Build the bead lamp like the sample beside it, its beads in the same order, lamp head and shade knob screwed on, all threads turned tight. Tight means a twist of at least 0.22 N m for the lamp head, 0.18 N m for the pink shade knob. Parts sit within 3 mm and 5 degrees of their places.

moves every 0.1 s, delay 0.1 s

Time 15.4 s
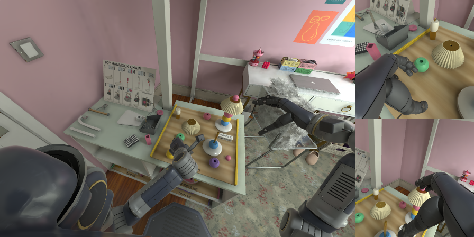C548 R575583326450579534503462592096t515488623i521606624m504606625r487607622l472604602e595621249 L510646329541584535570496429064t515493624i523414625m507414625r490460566l478461560e454633248

L465506488505484500500e499480442
L472505489503486500500e499482455
L480504493502490500500e497486469
L491503497501495500500
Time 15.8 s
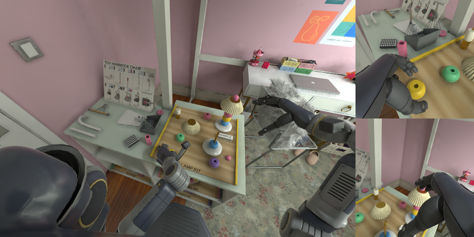C548 R575583327450579534503462592096t515488623i521606624m504606625r487607622l472604602e595621250 L494647324531581550585499448064t515493624i523414625m507414625r490460566l478461560e454627229

hold
hold
L503501501500500500500
L503503502
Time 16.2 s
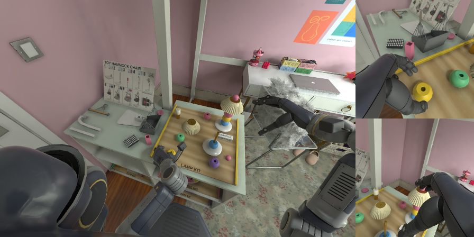C548 R575583327450579534503462592096t515488623i521606624m504606625r487607622l472604602e595621250 L491648323529581552588500452064t515493624i523414625m507414625r490460566l478461560e454626226

L505513505
L506523508t500495500i500504500m500504500
L507527509t500488500i500512500m500512500
L506525507500499500500t500488500m500512500
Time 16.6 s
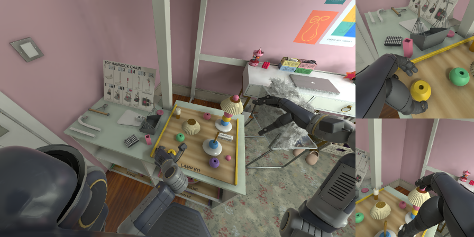C548 R575583327450579534503462592096t515488623i521606624m504606625r487607622l472604602e595621250 L492653325529580552588500452063t515492624i523414625m507414625r490460566l478461560e454626227

L505515504t500489500i500511500m500511500
L503505502t500496500i500500499m500501500l500500499
Lt501489498i499503499m500503498r500500497l500500497
Lt501482497i499506499m499506498l501500497
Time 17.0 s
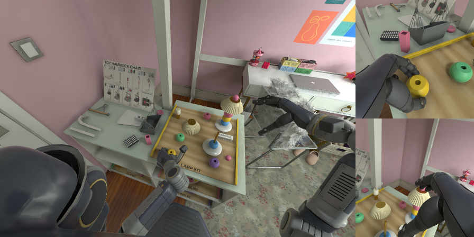C548 R575583327450579534503462592096t515488623i521606624m504606625r487607622l472604602e595621250 L493659327528580553588500453046t515485625i524423626m507423626r490460566l478461560e454627229

L503500501500501500500t501483497r500500497
L504489502500505500500t501483497i499510499m500510498r500500497l501499498
L507477503500510500500l501499498
L519470505500514500500r500500497l500500498
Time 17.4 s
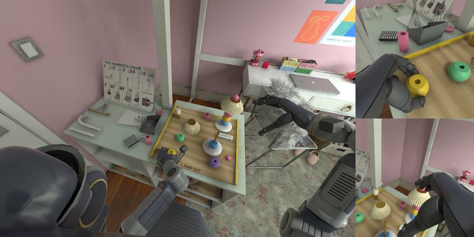C548 R575583326450579534503462593096t515488623i521606624m504606625r487607622l472604602e595621249 L493657327530580551586500450045t515483624i524423625m506422625r490460563l479460557e454627228

L532469508500516500500t501483497r500500497l500500498
L539471511500518500500
L542474512500518500500r500499497l500499498
L543475511500518499500
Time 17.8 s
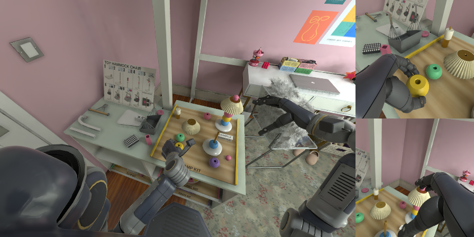C548 R575583327450579534503462592096t515488623i521606624m504606625r487607622l472604602e595621250 L505643330541580543572500430045t515483624i524423625m506423625r490460559l479460554e453631238

L543475511499518499500
L543474511499519500500r500499499l500499498
L543474511500519500500
L543475511500518500500
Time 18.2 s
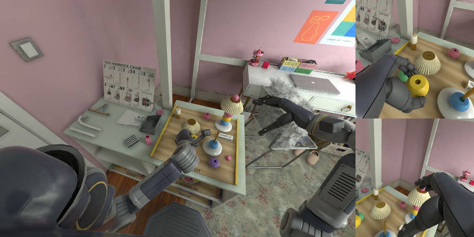C548 R575583326450579534503462592096t515488623i521606624m504606625r487607622l472604602e595621249 L523632334552580530550500413045t515483624i524423625m506423625r490459557l478459552e455634264

L542475511500518500500r500499499
L541475511500518499500
L539478510499516499500
L531491508500511500500
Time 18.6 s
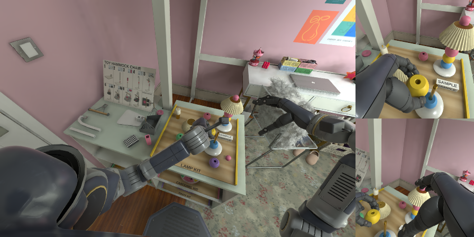C548 R575583326450579534503462592096t515488623i521606624m504606625r487607622l472604602e595621249 L542620337558580514524500403045t515483624i524423625m506423625r490458556l478458551e462628288

L521503506500506500500
L511506504
hold
L501502501
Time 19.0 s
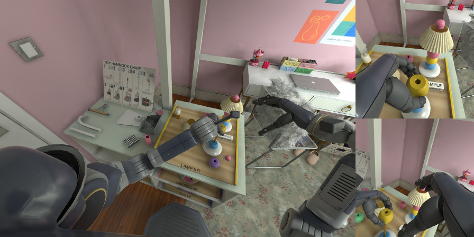C548 R574583326450579534503462592096t515488623i521606624m504606625r487607622l472604602e595621249 L551618340559581507513499401045t515483624i524423625m506423625r490458556l478458551e465624295

hold
hold
L501504500500500499500
L501506499
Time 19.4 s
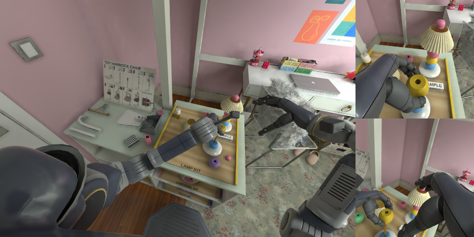C548 R574583326450579534503462592096t515488623i521606624m504606625r487607622l472604602e595621249 L551618340559580507513500401045t515483624i524423625m506423625r490458556l478458551e465624295

L501510500500500499500
L501515501
L501520501
L502526500
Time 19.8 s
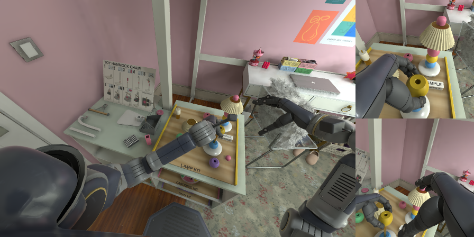C548 R574583326450579534503462592096t515488623i521606624m504606625r487607622l472604602e595621249 L551622339560579508513499401045t515483624i524423625m506423625r490458556l478458551e464626292

L502536500e485511474
L501542501
L501537501
L502528500t500487498i499507499m500507499r500499500
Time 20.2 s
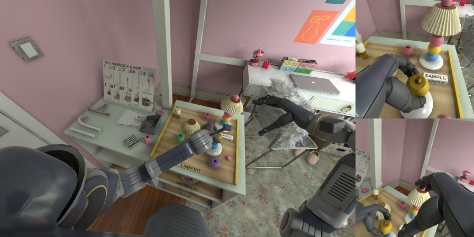C548 R574583326450579534503462592096t515488623i521606624m504606625r487607622l472604602e595621249 L551636339560579507513500401045t515483624i524423625m506423625r490458556l478458551e459630284

L502515501t500496500i500502500m500502500
L501506501t500501500i500499500m500499500r500501500
Lt500502500i500498500m500498500r500501500
Lt500503500i500496500m500497500
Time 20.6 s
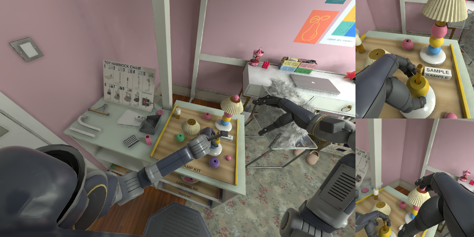C548 R574583326450579534503462592096t515488623i521606624m504606625r487607622l472604602e595621249 L551643339560579508513500401047t515484625i524422625m506422626r490457556l478458551e458631279

Lt500504500i500496500m500496500
Lt500506500i500495500m500495500r500500503l501502504
Lt500504500r500501504l500501503
Lr500501508l501502506
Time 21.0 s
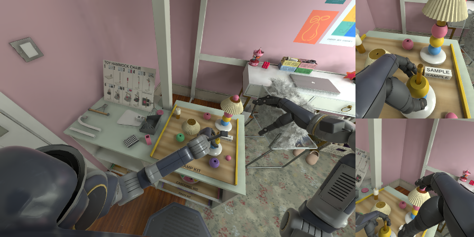C548 R575583326450579534503462592096t515488623i521606624m504606625r487607622l472604602e595621249 L551643339560579508513500401055t515489625i524418625m506418626r490458557l478459551e458631279

hold
Ll500500503
Lr500500502l500500502
Ll500500502
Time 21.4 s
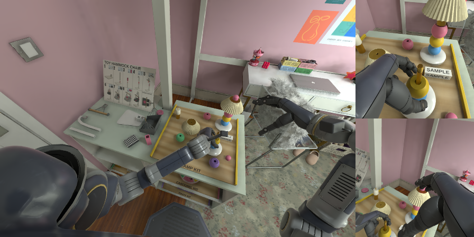C548 R575583326450579534503462592096t515488623i521606624m504606625r487607622l472604602e595621249 L551643339560579508513500401060t515491625i524416625m506416625r490459565l478460557e458631279

hold
Lr500500501
L501500501t500502500i500498500m500498500
L494492500
L486483499500501499500
L477481498
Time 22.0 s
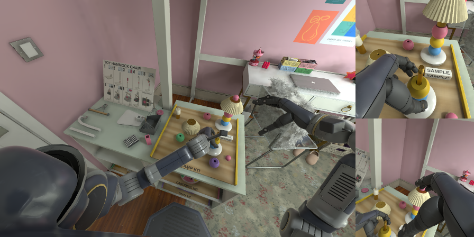C548 R574583326450579534503462592096t515488623i521606624m504606625r487607622l472604602e595621249 L549641339561579508513500401062t515492625i524415625m506415625r490459566l478461559e458631279

L473483502500501499500
L483491522500501498500
L497499542
L505504551500500499500
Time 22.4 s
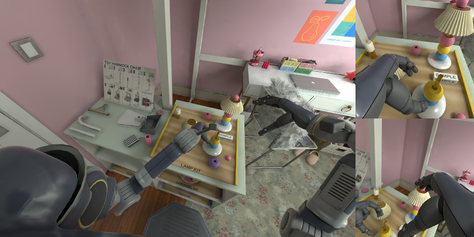C548 R575582326450579534503462592096t515488623i521606624m504606625r487607622l472604602e595621250 L540634343563578507512500401063t515493625i524414625m506414625r490459566l479461559e456632275

L508507552500500498500e497490530
L509510550500501498500
L509513549501501498500
L510516548501500498500
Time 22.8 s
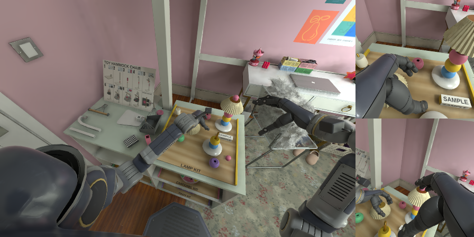C548 R575583326450579534503462593096t515488623i521606624m504606625r487607622l472604602e595621249 L541635362564576506511499401063t515493625i524414625m506414625r490459566l479461559e456627290

L511518547500500498500
L512520546500501498500
L512520544501500498500
L509517536501500499500e505485519
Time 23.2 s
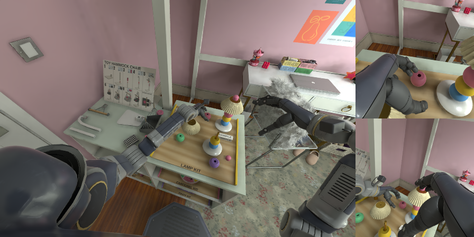C548 R575583326450579534503462592096t515488623i521606624m504606625r487607622l472604602e595621249 L545643385567574505509499400063t515493625i524414625m506414625r490459566l479461559e460620303

L507513525
L505508513
hold
L502503501
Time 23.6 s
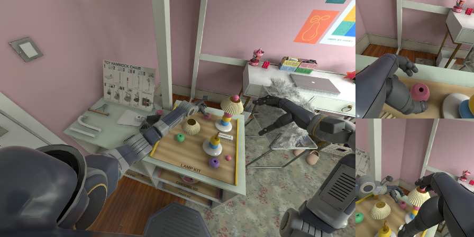C548 R574583326450579534503462592096t515488623i521606624m504606625r487607622l472604602e595621249 L548647397568573506509500400063t515493625i524414625m506414625r490459566l479461559e464613311

hold
L502504501
L504510501
L506517501500500499500
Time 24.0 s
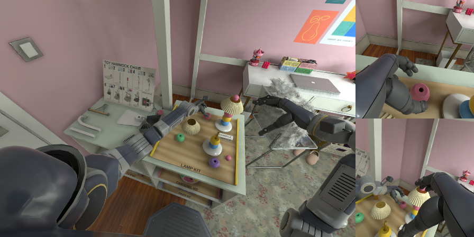C548 R575583326450579534503462592096t515488623i521606624m504606625r487607622l472604602e595621249 L548648397568573506509500400063t515493625i524414625m506414625r490459566l479461559e464613311

L508521502
L508523502t500496500i500504500m500504500
L507521502t500488500i500512500m500512500
L506518502i500512500m500512500
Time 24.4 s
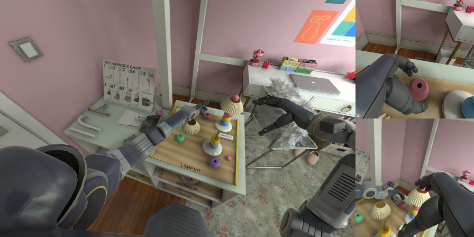C548 R575583326450579534503462592096t515488623i521606624m504606625r487607622l472604602e595621249 L550655397568573506509500400062t515492625i524415625m506415625r490459566l479461559e468613310

L504511501t500489500i500510500m500511500
Lt500501500i499500500m500501500
Lt501494499i499503499m500503499r500500499
L502504501t501487498i499506499m500506498r500500497l500500497
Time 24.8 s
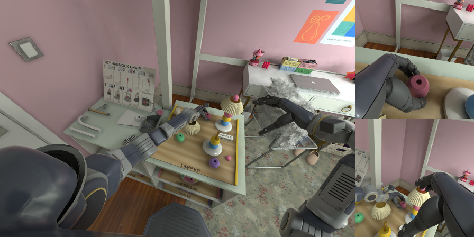C548 R574583326450579534503462592096t515488623i521606624m504606625r487607622l472604602e595621249 L552659397569572506509500400046t515485625i524424626m506424626r490459566l479461559e470612311

L502501501t501482497i499509499m500508498l501500497
L501490500500499501500m500507498r500500497
L501479497500499500500t500482497i499511499m500509498r500500497l501499498
L502472485i499511498l500500498
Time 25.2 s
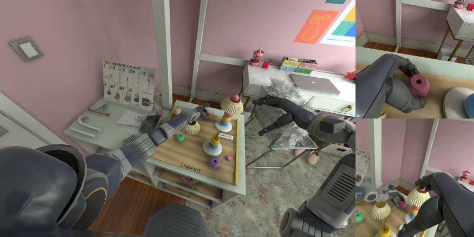C548 R574583326450579534503462592096t515488623i521606624m504606625r487607622l472604602e595621249 L551659397568573506509500400045t515484624i524424626m506424626r490460563l479461557e469613310

L501469472t501482497r500500497l500500498e478518482
L501471464500499500500r500500497l500500498e480519478
L501474460
L502475459r500499497l500499498
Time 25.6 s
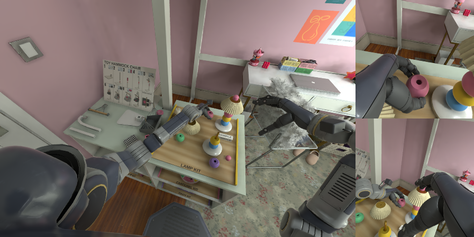C548 R574582326450579534503462592096t515488623i521606624m504606625r487607622l472604602e595621249 L551644386568573508511500401044t514484624i524425625m506425625r490460560l479460554e463619304

L502475459500500500500
L502475460
L502475459t502482497r499499499l500499499
L502474459
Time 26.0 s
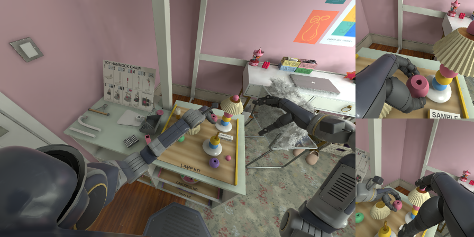C548 R575583326450579534503462592096t515488623i521606624m504606625r487607622l472604602e595621249 L551632367569572509512501401044t514484624i524425625m506425625r491459557l479459552e461625295

L502475459500500500500e496507486
L502476460r500499499
L502479463499500500500
L503492471
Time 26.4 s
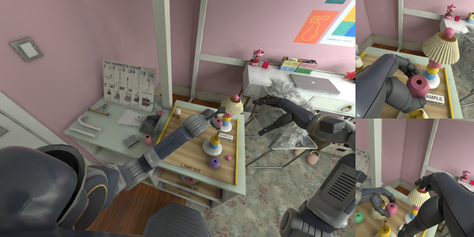C548 R575583326450579534503462592096t515488623i521606624m504606625r487607622l472604602e595621249 L551620349569572510513501401044t515484624i524425625m506425625r490458557l478458551e461627291

L503504480
L503506490
hold
hold
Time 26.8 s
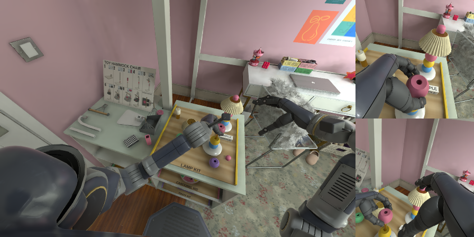C548 R574583326450579534503462592096t515488623i521606624m504606625r487607622l472604602e595621249 L551618340569572509513500401044t515484624i524425625m506425625r490457556l478458551e462629287

hold
L502504501499500499500
L502507501497500498500
L502510501
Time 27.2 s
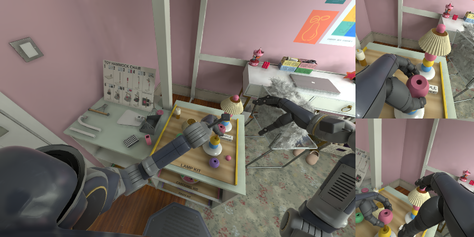C548 R574583326450579534503462592096t515488623i521606624m504606625r487607622l472604602e595621249 L551619339570571508512499401044t515484624i524425625m506425625r490457556l478458551e461629287

L502514501
L502521501
L502526501
L502526501
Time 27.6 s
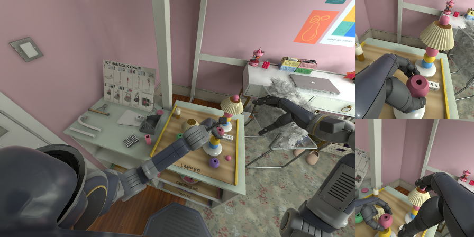C548 R574583326450579534503462592096t515488623i521606624m504606625r487607622l472604602e595621249 L551626340570571507512497401044t515484624i524425625m506425625r490457556l478458551e460630283

L501524501t502486498i499507499m500507498
L502516500t501495500i499502500m500502500
Lt500501500i500499500m500499500
Lt500502500i500498500m500498500
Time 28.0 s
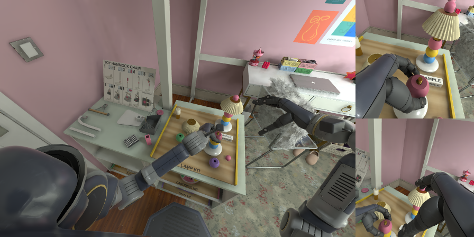C548 R575583326450579534503462592096t515488623i521606624m504606625r487607622l472604602e595621249 L551634340570571507512498401046t515485625i524424626m506424626r490457556l478458551e458632277

Lt500503500i500497500m500497500
Lt500504500i500496500m500496500
Lt500506500i500493500m500493500r500500503l500501501
Lt500503500r500501504l501502506
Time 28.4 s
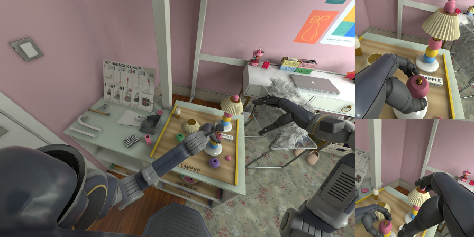C548 R575583326450579534503462592096t515488623i521606624m504606625r487607622l472604602e595621249 L551634340570571507512498401053t515489625i524420626m506420626r490457556l478458551e458632277

Li499497500r500502507l500501504
Lr500501504l500501503
Lr500499503l500500502
Lr500500502
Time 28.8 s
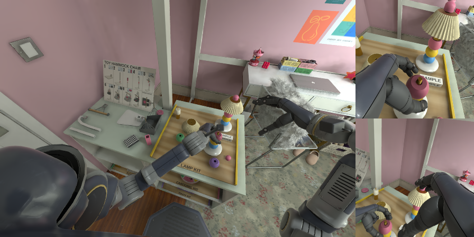C548 R575583326450579534503462592096t515488623i521606624m504606625r487607622l472604602e595621249 L551634340570571507512498401060t515491625i524416626m507416626r490458563l478460557e458632277

hold
Lr500500502l500500502
Lr500500502
R502503501t500504501i500496501m500496500r500496500l500497502 L500500501t500502500i500498500m500498500
R500510500499504502500t500512501i500488501m500488500r500488500l500491505 L492492501501503504500r500501501l501500501
R499517498499507503500t500511501i500488501m500488500r500488500 L486485500502505507500
R499513499499505502500t500513500i500488500m500488500r500488500l501491504e482510495 L490489500501504505500l501501501
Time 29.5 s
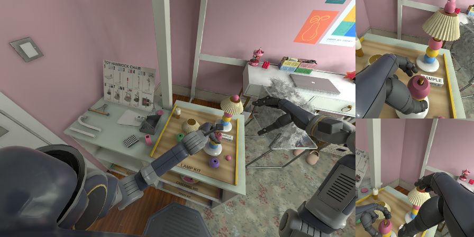C548 R574584326450579535506463593094t515492624i521600625m504602625r488602622l472601604e593622248 L549632340569572506511499401063t515492625i524415626m507414626r490459566l478460559e458632277

Rt500512500i500489500m500488500r500488500l501490503e487504505
R502503501t500505500i500498500m500499500r500494500l501494502e490502508 Lm500501500
R501512500499504501500t501520499i500490500m500494500r500494500l500494501e483508498 L493498509501503504500t500496500i500504500m500505500e494501500
R498525497498510503500t500502500i500500499m500499500e468516483 L478492521502507509500
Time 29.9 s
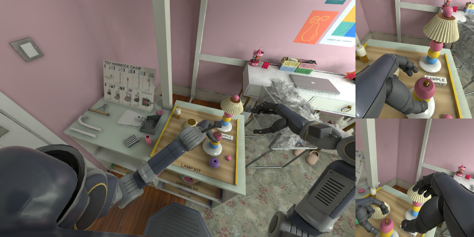C548 R574587326450578537510463592066t515506624i521587626m504588625r488588622l473590609e587626248 L546629339566575505507500400064t515493625i524414626m507414626r490460566l479461560e458632278

R495534496498514505500t501517498i500491499m500493499e456519472 L470494532503510513500i500504500m500505500
R494537496498516505500t499494500i500501500m500497500 L471500539503511514500t500496500i500505500m500504500
R495537496497516505500 L474505543503511514500
R496537496497515505500 L476507544503511514500t500496500
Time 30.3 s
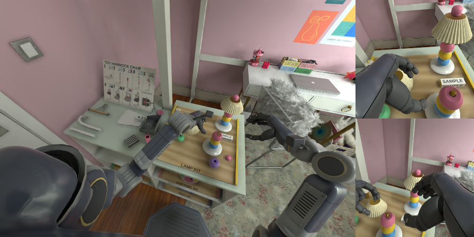C548 R572600324453576544531468589048t516519624i521581625m504584625r488584622l473586609e571633237 L534627352552586500494504400054t515489625i524419626m506420626r490460566l479461560e455628288

R496537496497515505500t500496500 L475507544503511515500m500502500
R495537495497515506500 L474506543503511515500t501492499i500504499m500505499r500500498l500499498
R495537495497515506500 L475506542504511514500t500499500i500500499m500500499r499500500l500499500e485482523
R495537495497516505500 L475507543504511514500i500499500m500499500r500500501
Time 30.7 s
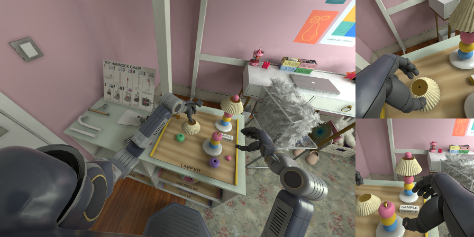C548 R569616322458575551554475581058t515510624i521584625m504584625r488584622l473586609e553633220 L521630371531595497475505403046t515484625i524423625m506423626r490460566l479461560e451621301

R495537495497516505500 L475507543504511514500r500500501l500500501
R495537496497515505500 L475507542503510514500
R495537496497515505500 L479506536503509512500
R496536495498515505500e469484481 L485505527503507509500
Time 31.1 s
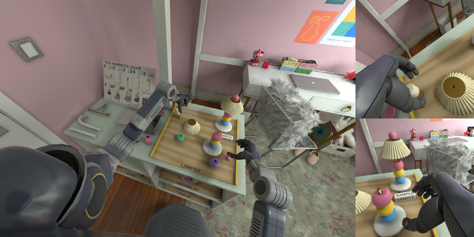C548 R567632320465574557573483566059t515510624i521584625m504584625r488584622l473586609e542629206 L508632390509600498459502409048t515484625i524421625m507422625r490460566l479460560e448611313

R496531496498512504500 L491504517502504505500
R497523497498509503500
R500515498499506502500e487491493
L502502501500500501500
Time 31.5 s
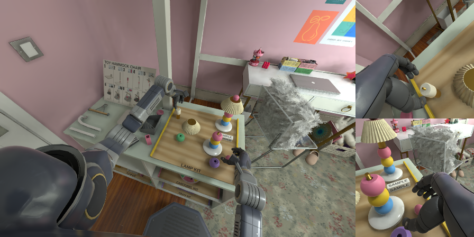C548 R564644318472574561585490551059t515510624i521584625m504584625r488584622l473586609e533624201 L502633397501600500452500412048t515485625i524421625m506422626r490460566l479460560e448606316

L502502501
hold
hold
hold
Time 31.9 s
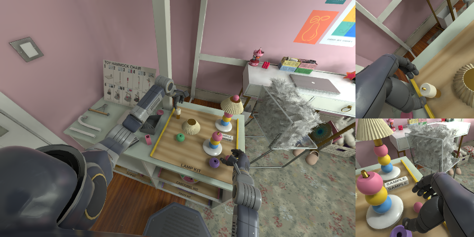C548 R564645318472574562586491550059t515510624i521584625m504584625r488584622l473586609e533624201 L502633397500600500452500412048t515485625i524421625m506422626r490460566l479460560e448606317

hold
R503504501
R504504501
hold
hold
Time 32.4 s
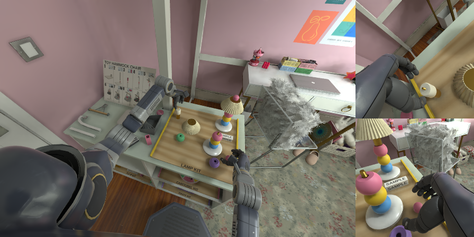C548 R565646318472574562586491550059t515510624i521584625m504584625r488584622l473586609e533624201 L502633397500600500452500412048t515485625i524421625m506422626r490460566l479460560e448606317

L501509501
L501518501
L501522501
L501523501t500495500i500504500m500505500
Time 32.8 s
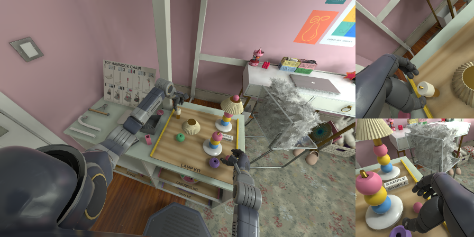C548 R565646318472574562586491550059t515510624i521584625m504584625r488584622l473586609e533624201 L502638397500600500452500412048t515485625i524421625m506422626r490460566l479460560e448607316

L501521501t500487500i500512500m500512500
L501517501i500512500m500512500
L501511501t500498500i500501500m500501500
Lt500494498i500502499m500502498r500500499l500500499
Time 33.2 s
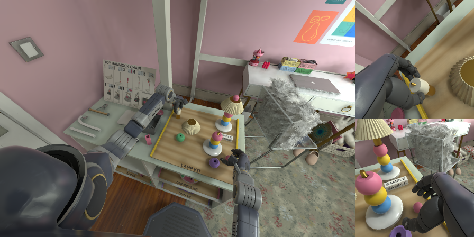C548 R565646318472574562586491550059t515510624i521584625m504584625r488584622l473586609e533624201 L502646397500600500452500412029t515476625i524431626m507432626r490460566l479460560e448610313

L501503501500500500500t501488497i499504499m500505498r500500497l500500497
Lt501484496i499508498m499509497l501500497
R502502500 L501499501500501500500t501487497r500500497
L502490500500505500500t501487497r500500497l501499498
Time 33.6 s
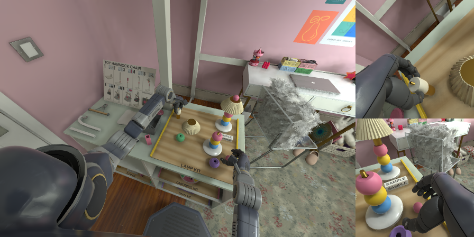C548 R565646318472574562586491550059t515510624i521584625m504584625r488584622l473586609e533624201 L502646397500600500452500412027t515474624i523431625m506432625r490460564l479460557e448610313

L504480498500509500500m500507498l501500498e488494503
L511476490500514500500r500500497l500500498
L518476482500517500500r500500497l500500498
L522478477500518500500
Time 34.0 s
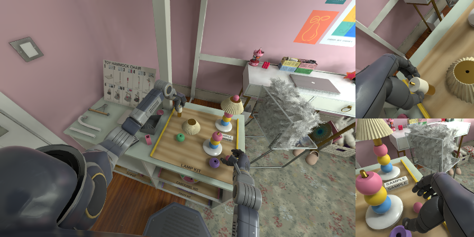C548 R565646318472574562586491550059t515510624i521584625m504584625r488584622l473586609e533624201 L505637394500600500438500421027t515474624i523431625m506432625r490460561l479460555e447608315

L525481474500518500500r500499497l500499498
L526483473499518500500
L526484473499518500500
L525484474500518500500r499499499l500499498
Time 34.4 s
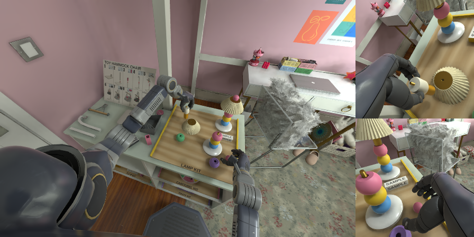C548 R565646318472574562586491550059t515510624i521584625m504584625r488584622l473586609e533624201 L515628382500600500419500442027t515474624i523431625m506432625r490459557l479459552e447606316

L525483474500518500500
L526483473499518500500
L526484473499518500500r500499499e501493505
L525484473499518500500
